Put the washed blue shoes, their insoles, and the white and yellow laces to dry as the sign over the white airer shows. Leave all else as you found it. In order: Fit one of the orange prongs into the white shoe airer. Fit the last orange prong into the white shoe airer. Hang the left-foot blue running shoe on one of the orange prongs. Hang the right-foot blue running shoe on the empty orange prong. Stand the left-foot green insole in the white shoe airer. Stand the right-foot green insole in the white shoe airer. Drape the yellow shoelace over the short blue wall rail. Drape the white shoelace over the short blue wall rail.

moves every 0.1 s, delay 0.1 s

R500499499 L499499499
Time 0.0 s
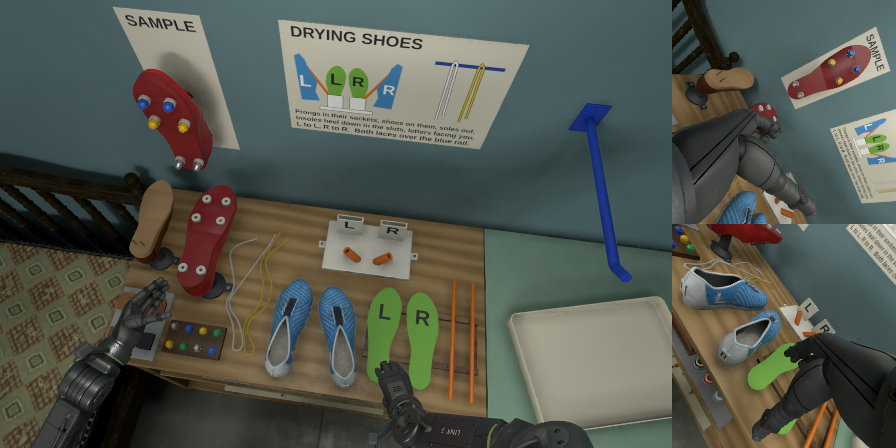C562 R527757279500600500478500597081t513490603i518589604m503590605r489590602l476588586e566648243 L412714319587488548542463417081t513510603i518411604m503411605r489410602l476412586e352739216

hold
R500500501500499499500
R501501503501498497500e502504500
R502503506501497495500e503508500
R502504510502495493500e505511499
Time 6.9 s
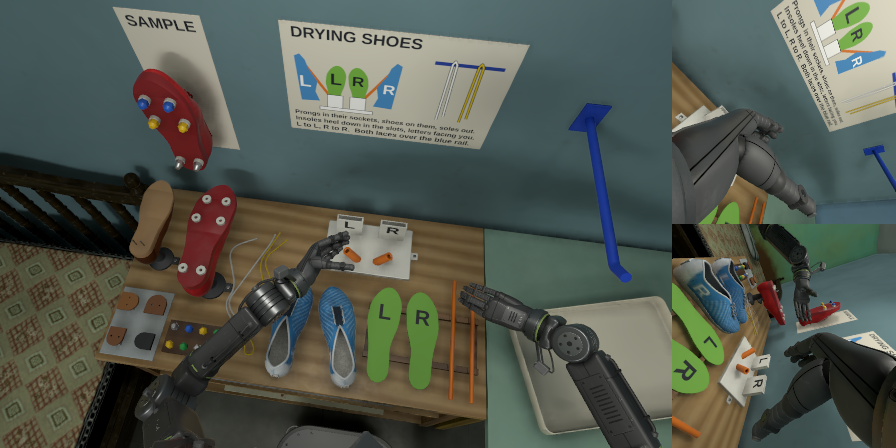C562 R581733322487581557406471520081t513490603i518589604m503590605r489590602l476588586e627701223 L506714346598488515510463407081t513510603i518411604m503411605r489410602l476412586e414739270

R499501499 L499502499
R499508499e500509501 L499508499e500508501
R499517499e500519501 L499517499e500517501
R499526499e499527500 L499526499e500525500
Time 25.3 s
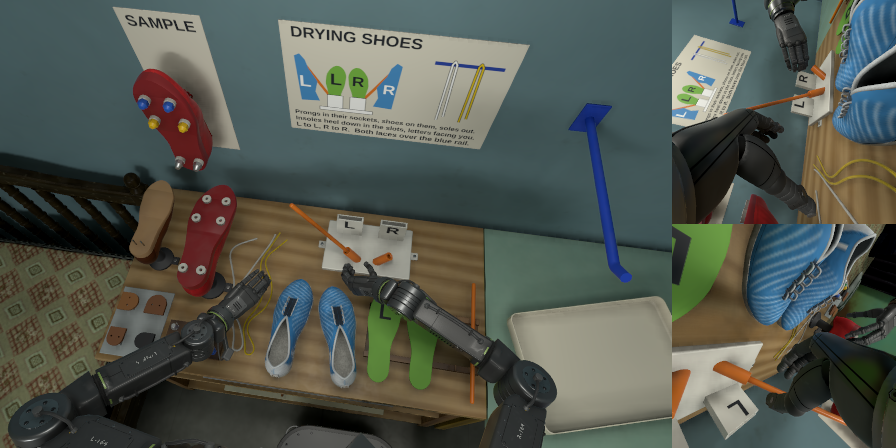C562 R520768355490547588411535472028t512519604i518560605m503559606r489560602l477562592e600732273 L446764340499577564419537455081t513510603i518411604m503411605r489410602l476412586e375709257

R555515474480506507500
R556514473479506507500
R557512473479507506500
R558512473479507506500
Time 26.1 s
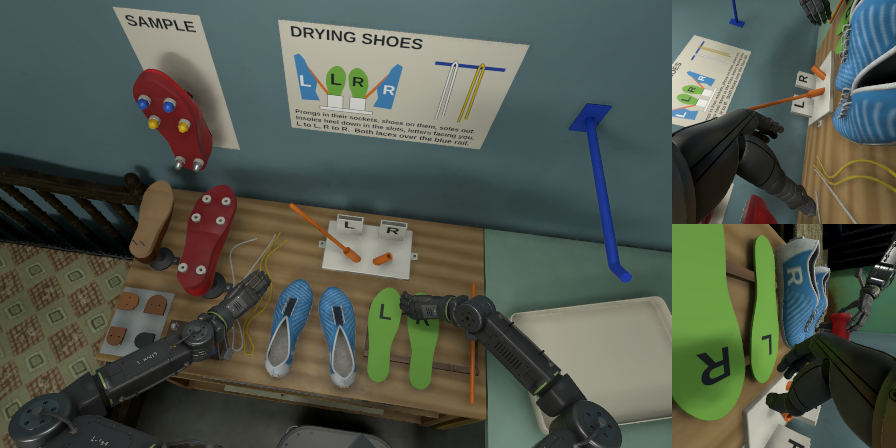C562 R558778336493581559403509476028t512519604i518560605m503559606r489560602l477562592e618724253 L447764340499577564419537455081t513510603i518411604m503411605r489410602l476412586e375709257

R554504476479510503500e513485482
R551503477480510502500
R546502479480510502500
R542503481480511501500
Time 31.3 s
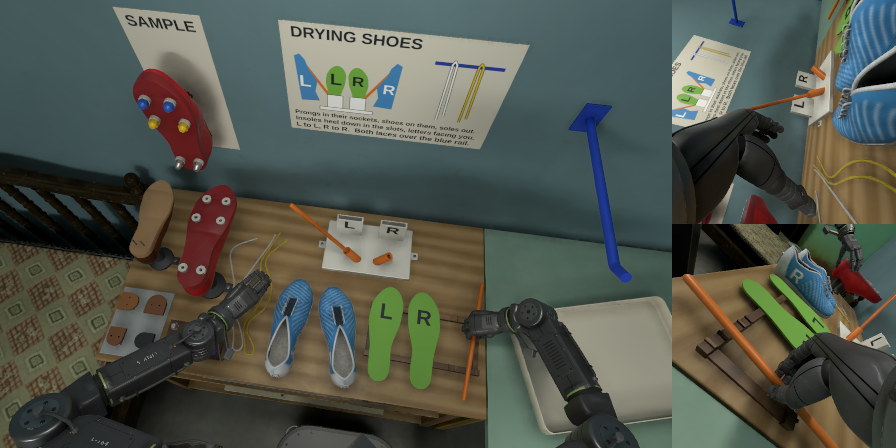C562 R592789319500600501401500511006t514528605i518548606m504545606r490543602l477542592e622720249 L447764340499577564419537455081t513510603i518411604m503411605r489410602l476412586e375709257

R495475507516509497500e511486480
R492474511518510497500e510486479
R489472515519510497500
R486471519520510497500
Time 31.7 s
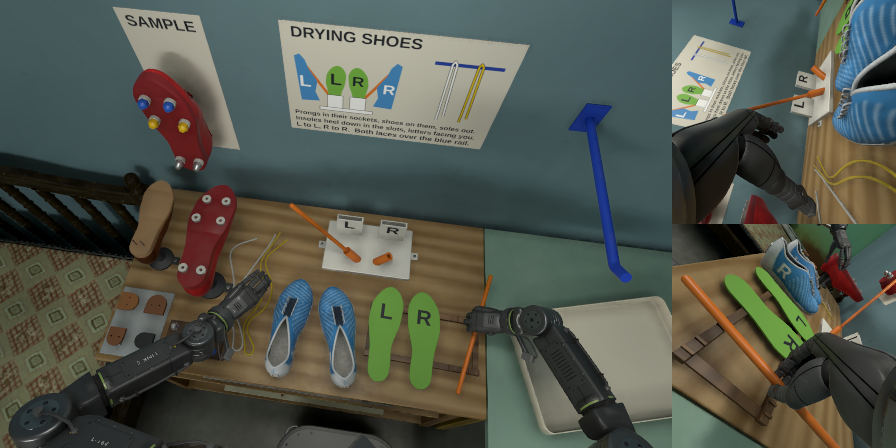C562 R590780323505598519402501521006t514528605i518548606m504545606r490543602l477542592e625715242 L447764340499577564419537455081t513510603i518411604m503411605r489410602l476412586e375709257

R484470523520511497500
R483469526520511497500
R482467529520511497500
R480467531520510497500
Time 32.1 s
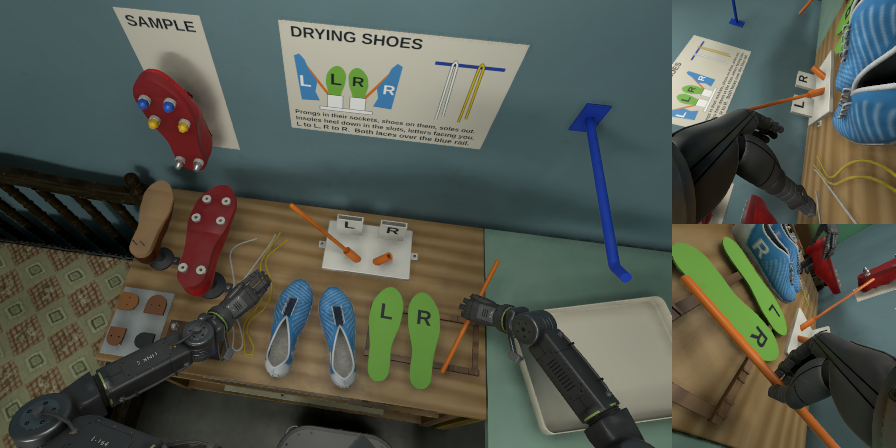C562 R586771330512592537405499532006t514528605i518548606m504545606r490543602l477542592e626713241 L447764340499577564419537455081t513510603i518411604m503411605r489410602l476412586e375709257

R478467533520510497500t498513496r500499500
R477467534520510497500
R477468534520510497500
R477470534520511497500
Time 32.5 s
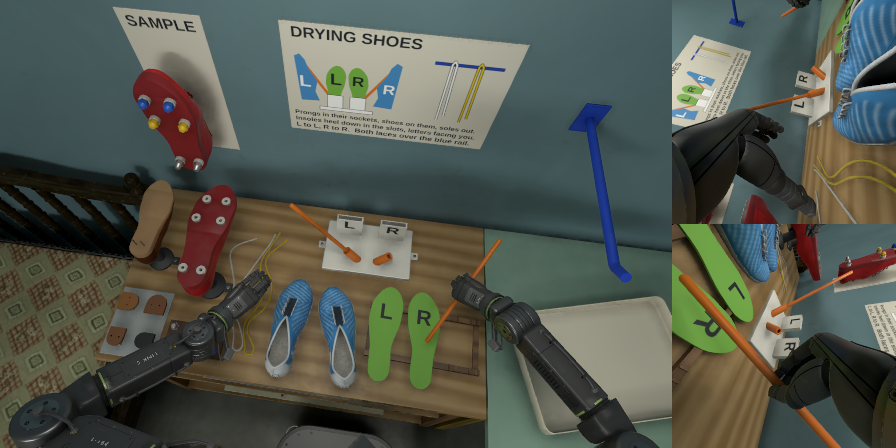C562 R578758344522579557410493544006t513528605i518548606m504545606r489544603l477542592e624714246 L447764340499577564419537455081t513510603i518411604m503411605r489410602l476412586e375709257

R477472534521511497500
R478474533521511497500
R480477531521511497500
R481480528520511497500
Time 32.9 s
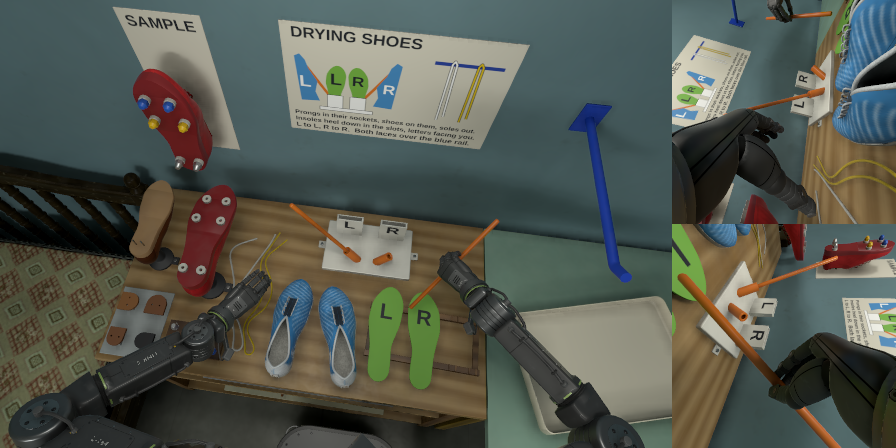C562 R572749355531565569415486551006t513528605i518548606m504545606r489544603l477542592e620721252 L447764340499577564419537455081t513510603i518411604m503411605r489410602l476412586e375709257

R482484525520512497500
R483488522520512496500
R485493518520512496500
R488498513519511496500
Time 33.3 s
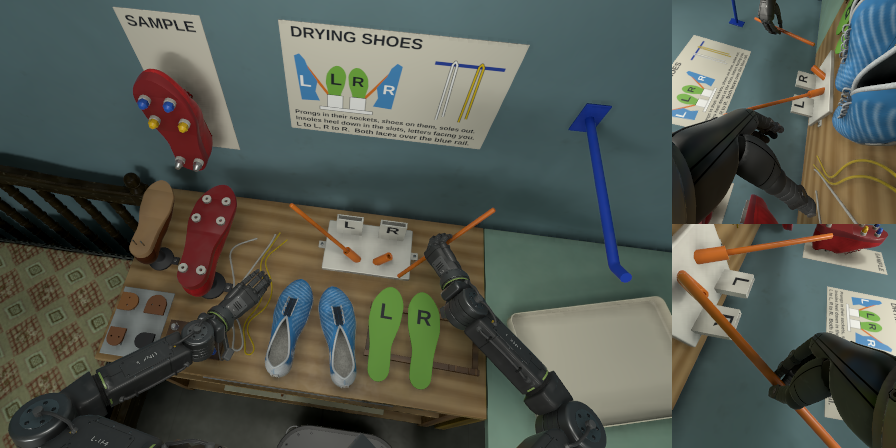C562 R565742365544544578422475558006t513528605i518548606m504545606r489544603l477542592e608736260 L447764340499577564419537455081t513510603i518411604m503411605r489410602l476412586e375709257

R491501508516509497500
R494503504512507498500
R497503501508505498500
hold
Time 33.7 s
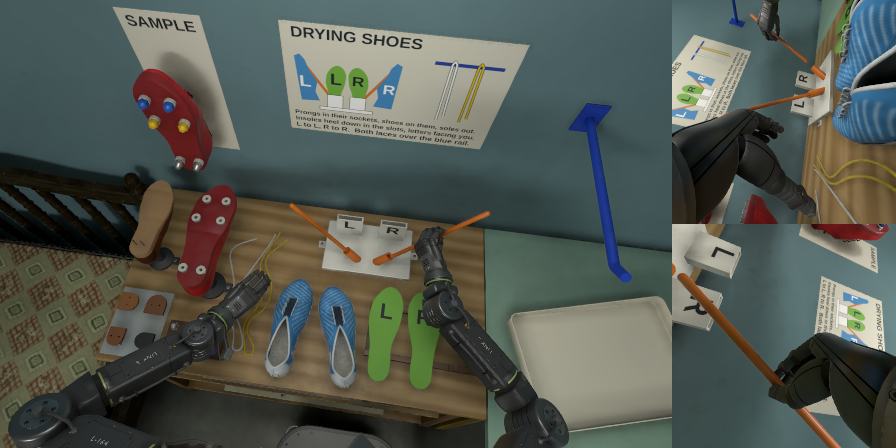C562 R562742369553529580428466560006t513528605i518548606m504545606r489544603l477542592e600746260 L447764340499577564419537455081t513510603i518411604m503411605r489410602l476412586e375709257

hold
hold
hold
R499502500
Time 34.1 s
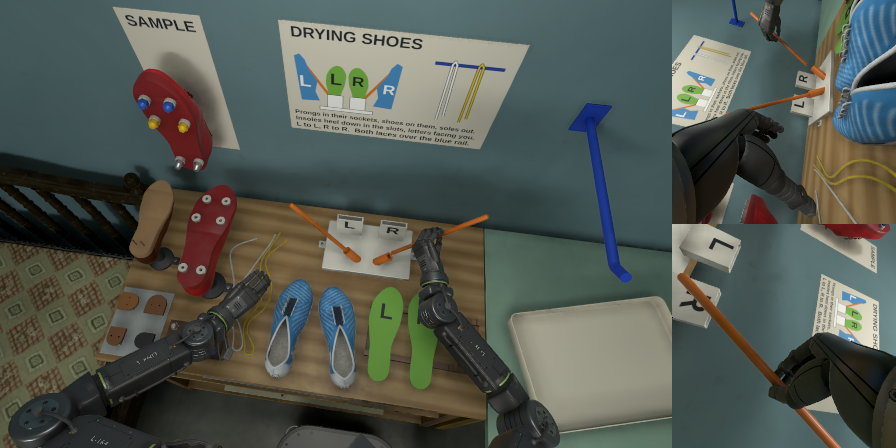C562 R562742369555526580428466561006t513528605i518548606m504545606r489544603l477542592e599747260 L447764340499577564419537455081t513510603i518411604m503411605r489410602l476412586e375709257

R498504501500500499500t497513496i500494498m500495497r500498499
R496508501499499498500
R495510501498499497500
R495510500
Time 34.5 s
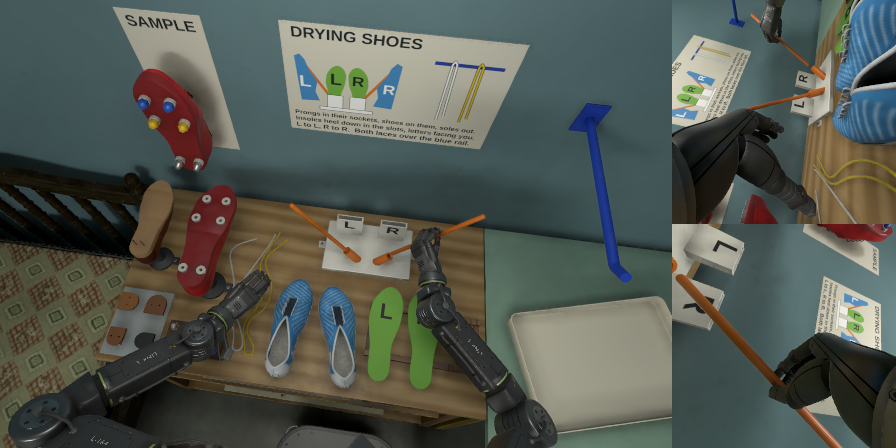C562 R561744369555526580427467560006t513528605i518547606m503545605r489544602l477542592e598747260 L447764340499577564419537455081t513510603i518411604m503411605r489410602l476412586e375709257

R496508500
R496507500
R496506500
R497505499
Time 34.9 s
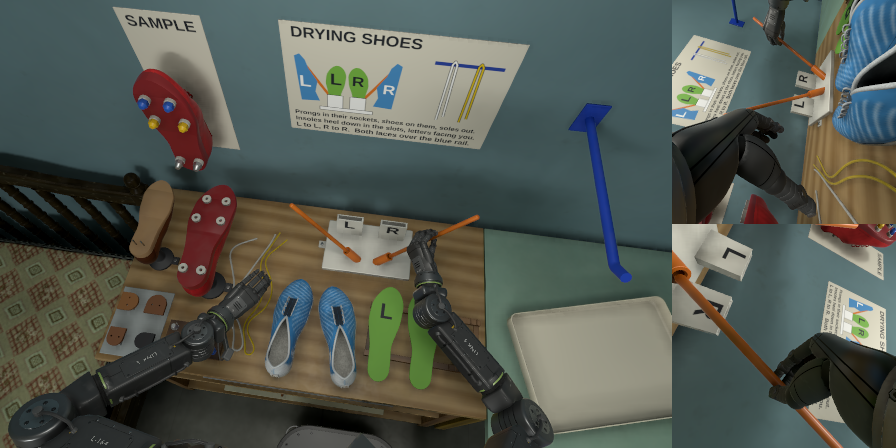C562 R559747370555526580427469561006t513528605i518547606m503545605r489544602l477542592e596749261 L447764340499577564419537455081t513510603i518411604m503411605r489410602l476412586e375709257

hold
R500502499
hold
hold
R499501499
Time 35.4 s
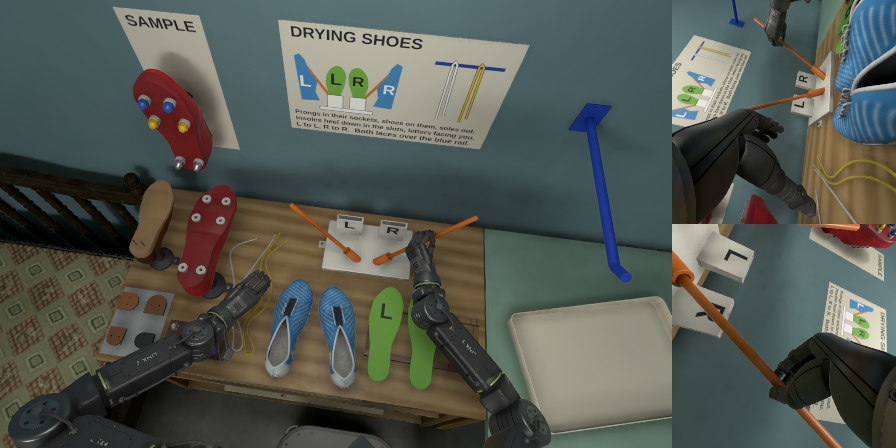C562 R559748370555526579427469561006t512528605i518547606m503545605r489544602l477542592e595749260 L447764340499577564419537455081t513510603i518411604m503411605r489410602l476412586e375709257

hold
Rt500513496i499495498r501497499
Rt502525490i499489495m501492496r501496498
Rt505538478i498481490m501488493r501494497
R498503499t507544470i498477487m501486492r501493497
R496506499
R493511500i498477487m501485492r502493497
R490516501r502492496e491506501
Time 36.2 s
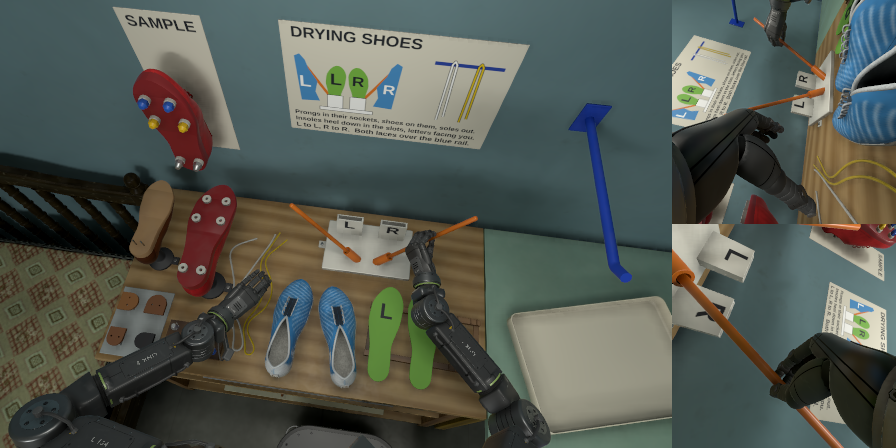C562 R558748370555525579427469561003t512530604i518546605m503545605r489543602l477542592e595750260 L447764340499577564419537455081t513510603i518411604m503411605r489410602l476412586e375709257

R487521501e489508501
R484525502499499500500t509543470i499475487m502487493r502493497
R483526502
R483525502
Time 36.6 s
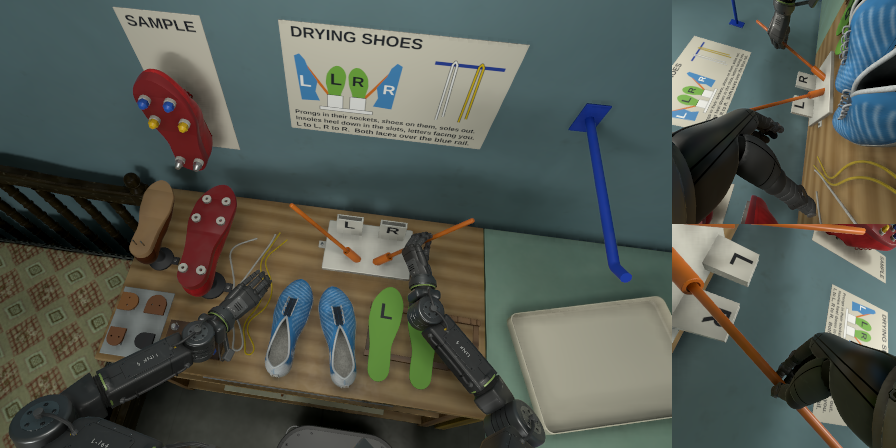C562 R556752370556525579427469561003t511530604i517546605m502545605r489543602l477542592e592751261 L447763339499577564419537455081t513510603i518411604m503411605r489410602l476412586e375709257

R485523501
R486521500
R489518500
R491514500
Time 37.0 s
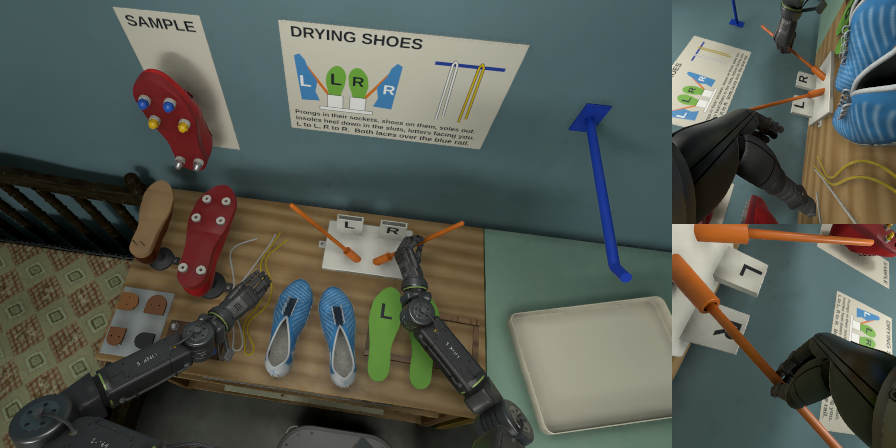C562 R552759371555525580427469561003t512530604i517546605m503545605r490544603l477542592e587755261 L447763339499577564419537455081t513510603i518411604m503411605r489410602l476412586e375709257

hold
hold
hold
R493509499t504525489i500487494m501493496r500496498 L500501499499502500500
R494508499t501500500i500499500m500499500r500499500 L503502496498505501500
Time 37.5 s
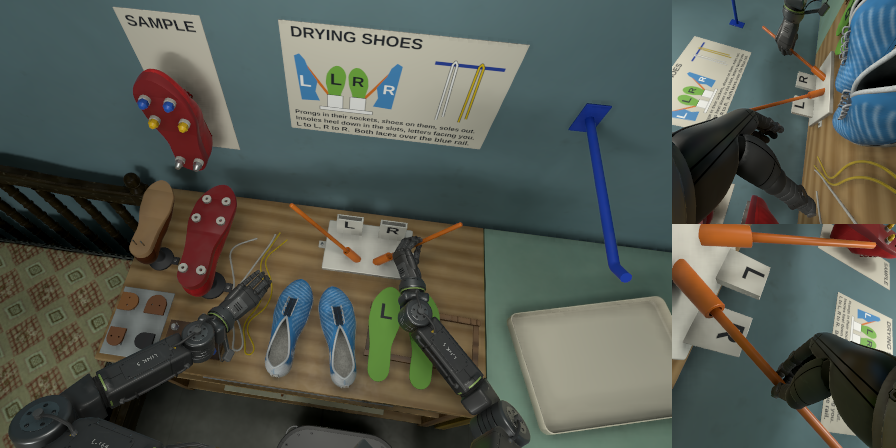C562 R552759371555524580427468561003t511529604i517546605m503545605r490544603l477542592e587755261 L447763339499577564419537455081t513510603i518411604m503411605r489410602l476412586e375709257

R495506499499500500500t500499500i500501500m500501500r500501500l500501500 L507503491496510502500
R498502499500500500500t503500500i499502500m500502500r500502500l500502500 L511504486494514503500
R501494497t502500500i500503500m500503500r500503500l500503500 L514503481493518504500
R502491493501500500500t502499499i500503500m500504500r500504500l500504500 L518502478493520504500
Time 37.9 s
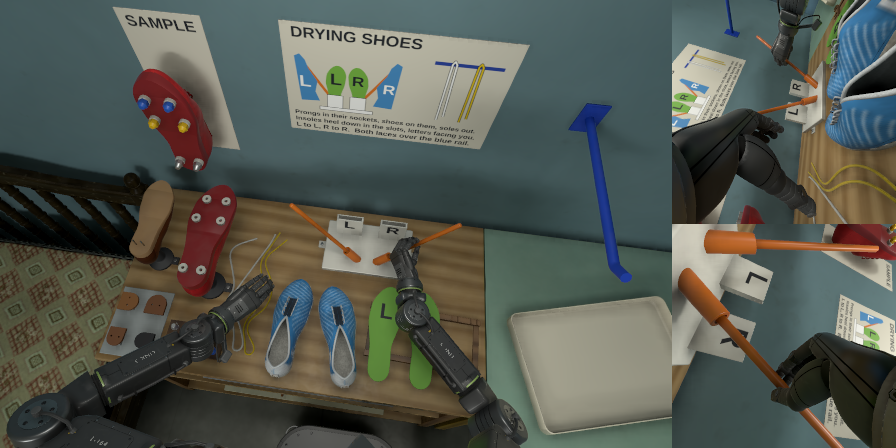C562 R550761372555525580427469561008t510526605i517548606m504546606r490545603l477543592e586756260 L449765336504580560413532463081t513510603i518411604m503411605r489410602l476412586e375707257

R499490489t502494500i500508500m500509500r501508499l499511500 L519502478494521503500
R496491485t502488500i500512500m500513500r500511499l499516500 L519502479494520503500
R494491481497498500500t501485500i500516500m500515500r500515500l500519500 L518504480494520503500
R495491477493496501500t501484500i501517500m500517500r500517501l499519500 L519505480493521503500e505498516
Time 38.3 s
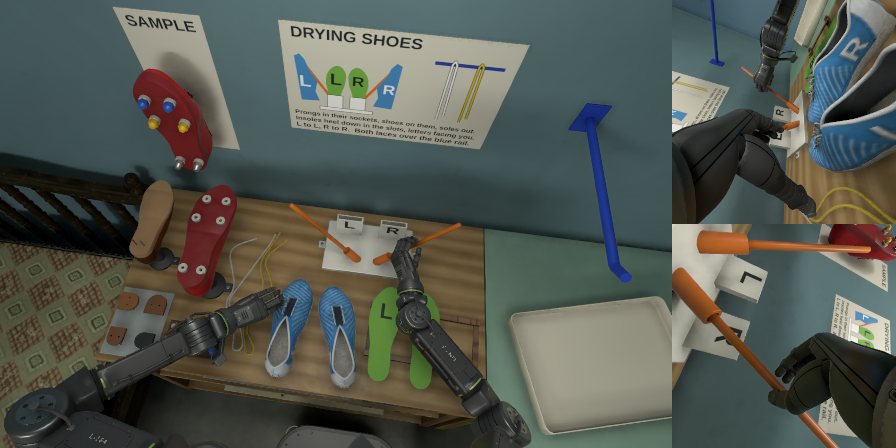C562 R550758368555525580427469560021t512521604i517555606m504555606r490552602l476553592e588755259 L455766330513584553406527480081t513510603i518411604m503411605r489410602l476412586e375705259

R502492472489494501500t500484500i501518500m500518500r500520500l500519498 L519506481493523502500
R511495468486492501500t500483500i500518500m500519500r500517500l500517496 L518507483493524501500
R521499464484491501500t500483499i500517499m500519500r500520499l501515494 L515509486494523500500
R529502461482490501500i500512498m500513499r500513500l501510495 L513511490494522500500
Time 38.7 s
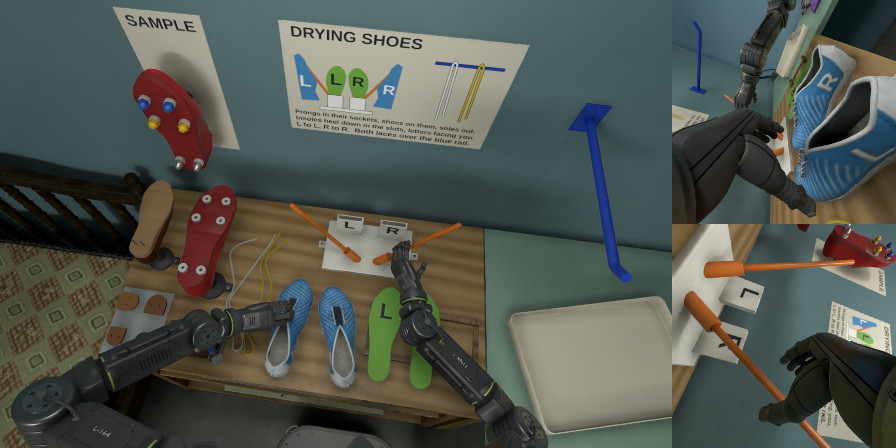C562 R551756358549535580423476558069t512498605i518581606m503580606r490577603l476580590e601749254 L462769323523589540403523506081t513510603i518411604m503411605r489410602l476412586e377706266

R534504459482490501500r500509500l500506497 L509511494495519500500
R538506459483490501500r500504500 L506510497496514500500
R541507459483490501500m500501500 L503506498498509499500
R542507459484489501500 L501503498499504500500
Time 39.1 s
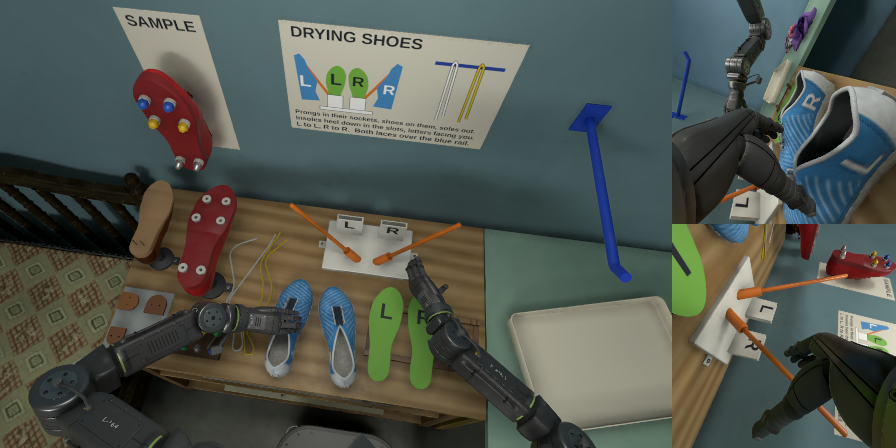C562 R562758345539552576416487553081t513490603i518589604m503589605r490590603l476588586e617734244 L465773321531591529406524525081t513510603i518411604m503411605r489410602l476412586e380709270

R543507459484488501500
R542508459483488501500
R541507461484488501500 L500500499500500500500
R537506464485489501500
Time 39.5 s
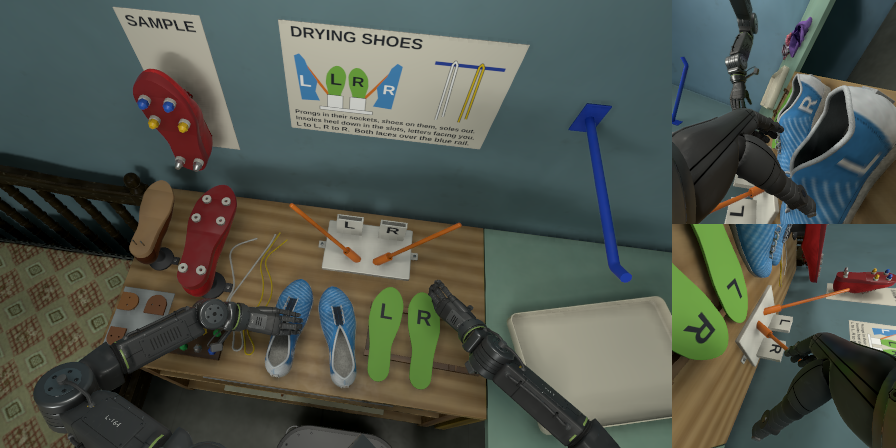C562 R575761331529566570409496542081t513490603i518590604m503590605r490590602l476588586e628713232 L465773321532591527407524527081t513510603i518411604m503411605r489410602l476412586e380710271

R531504471488492501500
R522502479491494501500
R513501487494497501500
R506500493
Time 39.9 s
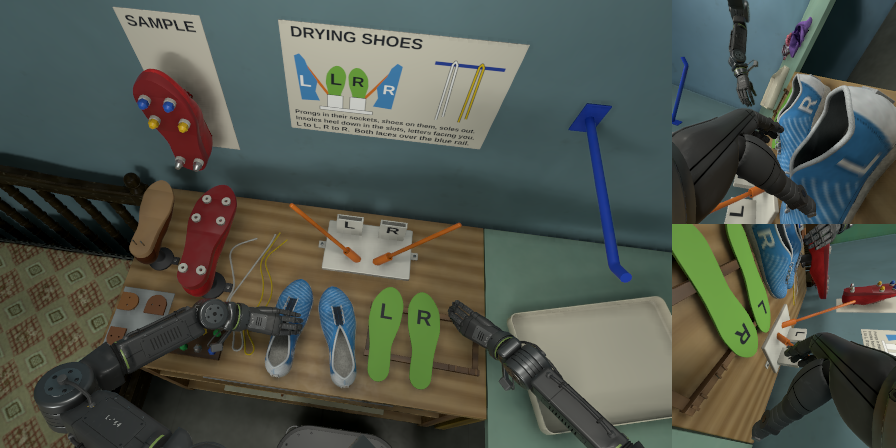C562 R585763321521575562405500533081t513490603i518590604m503590605r490590602l476588586e629704225 L465773320532591527407524527081t513510603i518411604m503411605r489410602l476412586e380710271

hold
hold
hold
L500502500
L501506500
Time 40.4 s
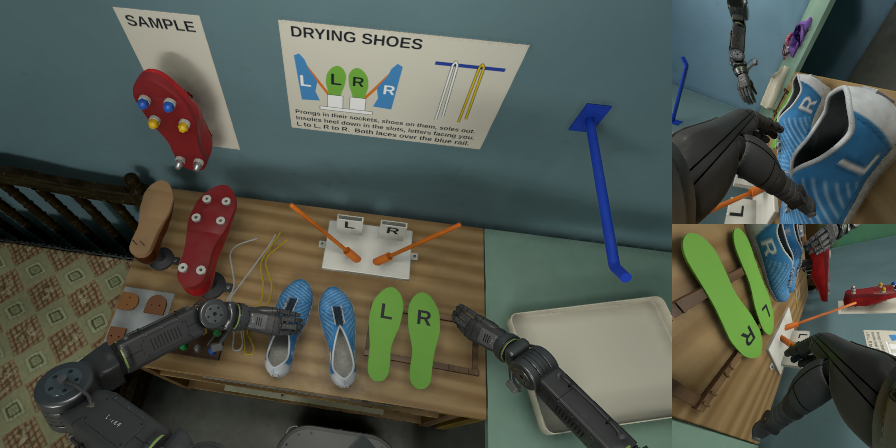C562 R586763320521576561405500532081t513490603i518590604m503590605r490590602l476588586e629704224 L465773321532591527407524527081t513510603i518411604m503411605r489410602l476412586e380710271

L502513501
L503519501
L504524502
L504526502
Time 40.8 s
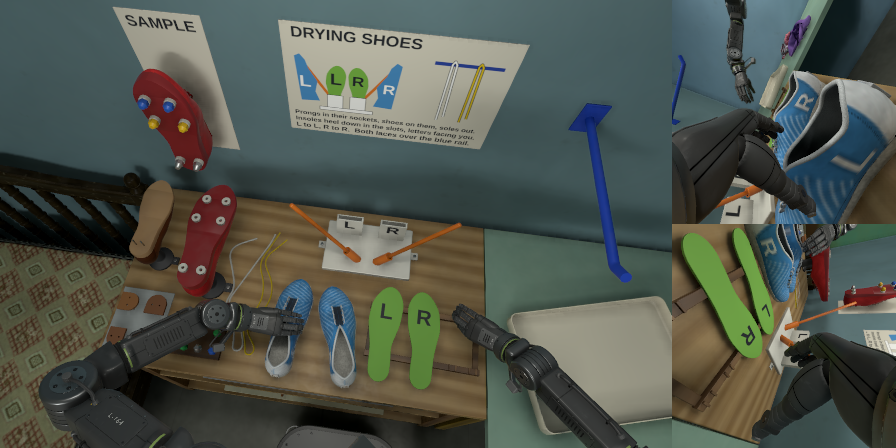C562 R586763320521576561405500532081t513490603i518590604m503590605r490590602l476588586e629704225 L466778321532591527407524527081t513510603i518411604m503411605r489410602l476412586e382713273

L503524502
L502521502
L502516501
L501511500
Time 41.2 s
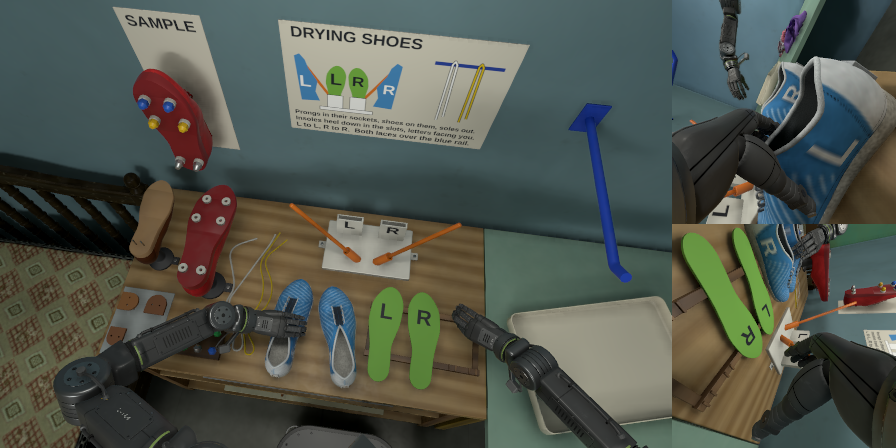C562 R586763320521576561405500532081t513490603i518590604m503590605r490590602l476588586e629704224 L467786322532591527407524527081t513510603i518411604m503411605r489410602l476412586e384717275

L501506499
hold
hold
hold
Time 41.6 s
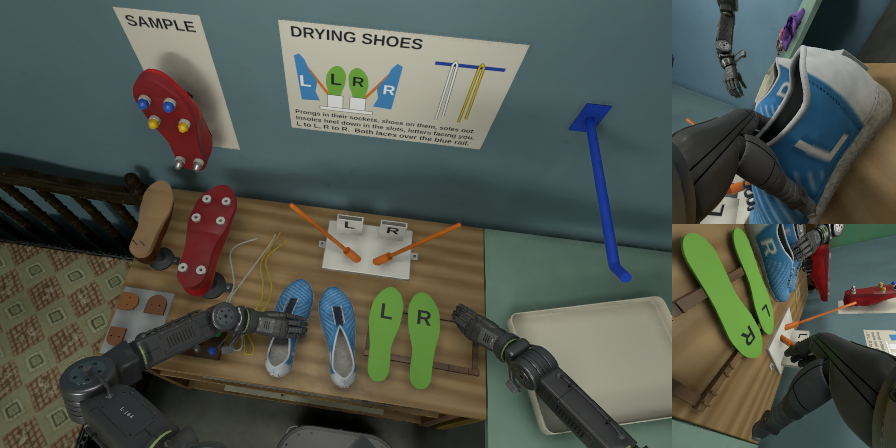C562 R586763320521576561405500532081t513490603i518590604m503590605r490590602l476588586e629704224 L467789322532591527407524527081t513511603i518411604m503411605r489410602l476412586e385718275

Lt500497501m500503500r500503500l500502501
Lt500495501m500505500r500505500l500503502
Lt500499500m500505500r500505500
Lt500501500m500505500r500505500
Lm500505500r500505500l500503502
Lm500505500r500505500l500504502
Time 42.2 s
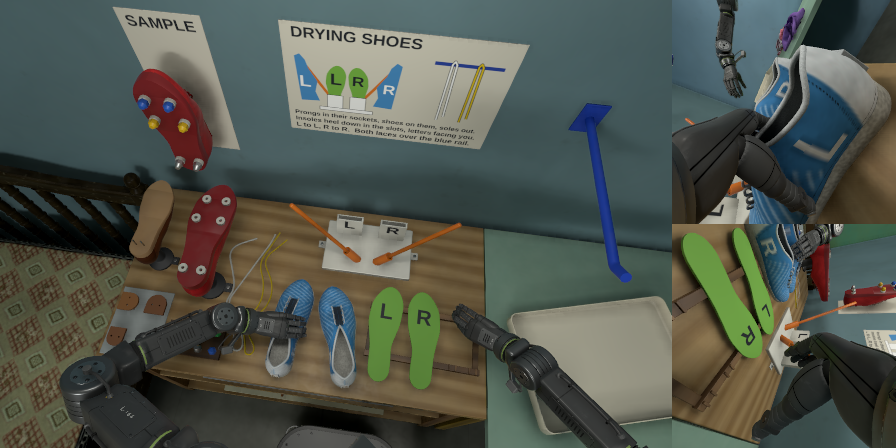C562 R586763320521576561405500532081t513490603i518590604m503590605r490590602l476588586e629704225 L467789322532591527407524527081t512511603i518410604m503417605r490417602l476415587e385718275

Lm500505500r500505500
Lm500505500r500505500l500503501
Lm500505500r500505500l500503501
Lm500505500r500505500
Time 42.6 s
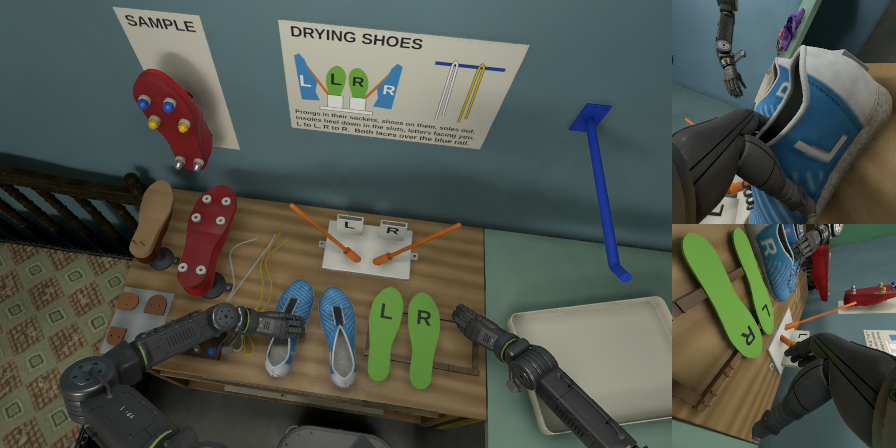C562 R586763320521576561405500532081t513490603i518590604m503590605r490590602l476588586e629704225 L467789322532591527407524527081t512511603i518411604m503423605r490423602l477420590e385718275

Lt500488503i500504501m500501500r500499500
Lt501472504i500512503m500504500r500497500
Lt501457501i499518503m500508499
Lt502457500i499517503m500513499r500506500
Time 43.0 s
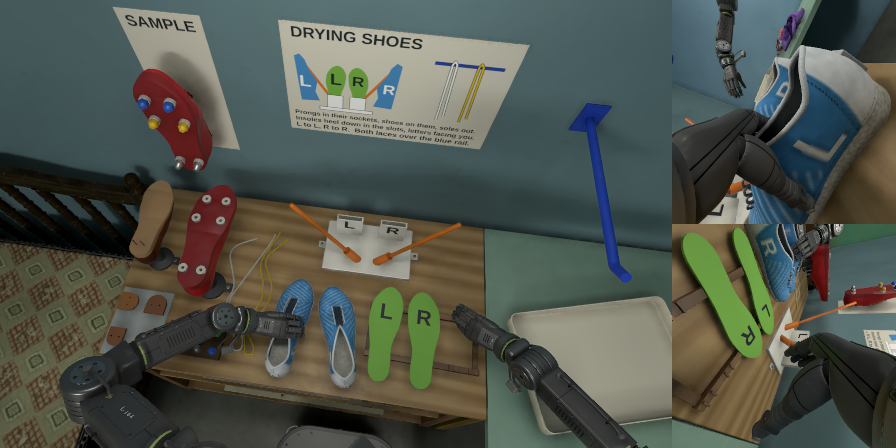C562 R586763320521576561405500532081t513490603i518590604m503590605r490590602l476588586e629704225 L467789322531591528407524527073t513506605i517419606m503422605r489421602l476421590e385718275

Lt502458497m500516498r500506500
Lt502459497i500511502m500516498l500501501
hold
Li500512501r500503500
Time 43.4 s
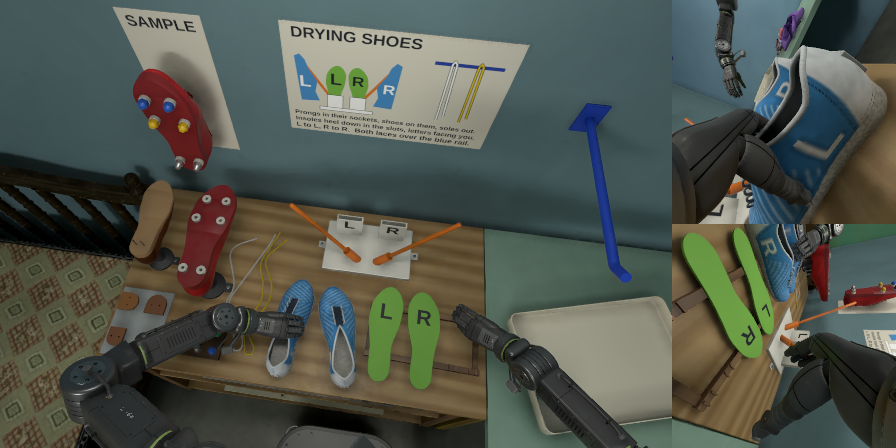C562 R586763320521576561405500532081t513490603i518590604m503590605r490590602l476588586e629704225 L467788322531591527407524527067t512502605i517421607m503425605r489424602l476422590e385718275

Lr500500501
hold
Li500507501r500503500
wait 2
L499498499
L499495500
L499487500501499500500e497491500
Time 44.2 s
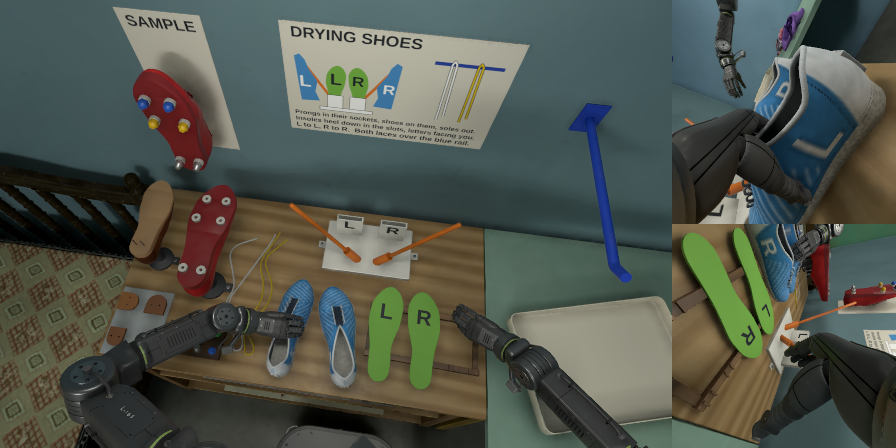C562 R586763320521576561405500532081t513490603i518590604m503590605r490590602l476588586e629704225 L467789322531591527407524527065t512501605i517422607m503425605r489425602l476422591e385718275

L500479500502498500500i500510501r500501500e495487498
R500499499 L501473500505497499500e492484494
L501471501509495499500
L501474505514493499500
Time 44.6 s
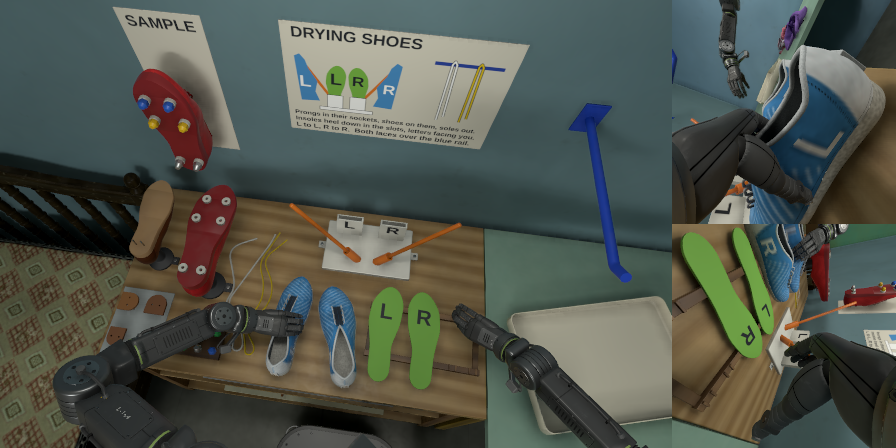C562 R586763320521576561405500532081t513490603i518590604m503590605r490590602l476588586e629704224 L467782323531590531406523525065t513502605i517424607m503425605r489424602l476422591e382713273

L500478510518491500500
L501482515519490500500
L501482519520489501500
L502484519518491500500t500462497i501508501r500502500
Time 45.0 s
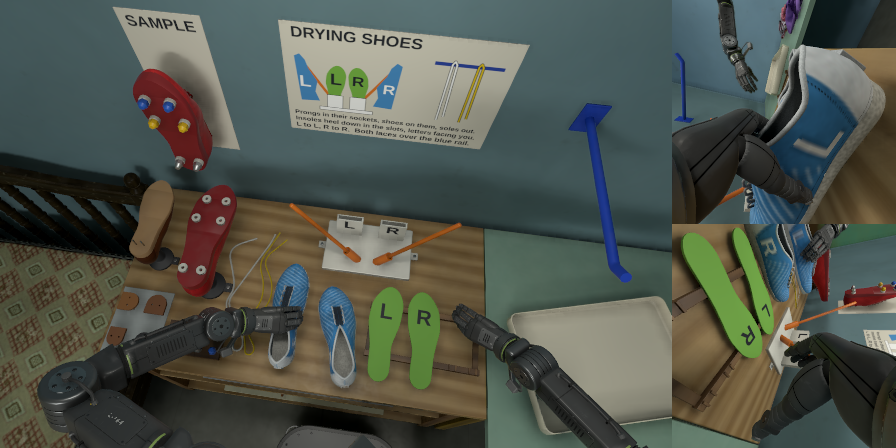C562 R586763320521576561405500532081t513490603i518590604m503590605r490590602l476588586e629704225 L467775327526582551404519519065t513502605i517424607m503425605r489424602l476422591e380709271

L502484518516493500500
L502486517514494500500
L500484521515492501500
L497481526518490501500
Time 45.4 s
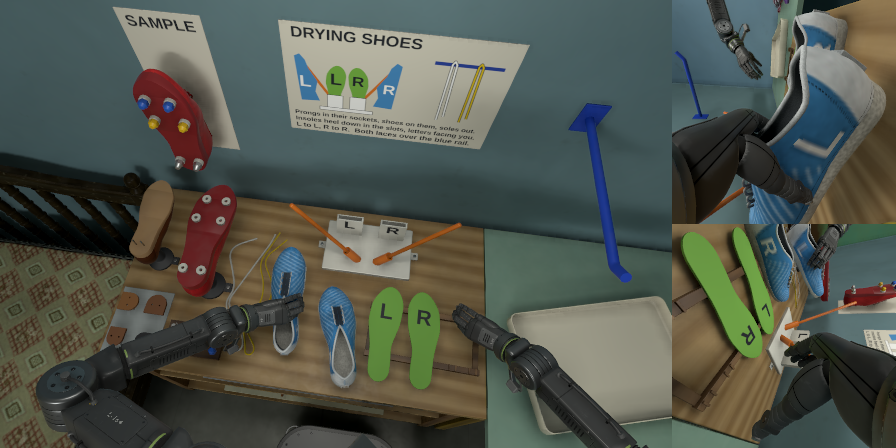C562 R586763320521576561405500532081t513490603i518590604m503590605r490590602l476588586e629704225 L468769335520571567402515514065t513502605i518424607m503425605r489425602l476422591e380713270

L495476531519489502500
L493473533520488502500t499463497i500508501
L491469533520488503500
L488467533520487503500
